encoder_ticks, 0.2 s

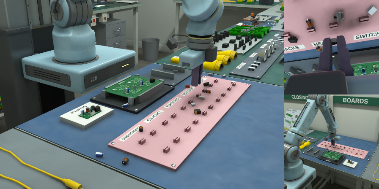R joints 8 38 4 109 -15 38 -10, 549 -42 45, 0 0 -100, 0 -100 0, 8. Torso joints 487. Base. Camera 839 -766 319, -50 78 -38, 84 54 0
2138,2484,2096,3285,1877,2484,1933,8,487,0,0,2048

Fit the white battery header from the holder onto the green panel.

2154,2422,2099,3372,1885,2456,1930,0,487,0,0,2048
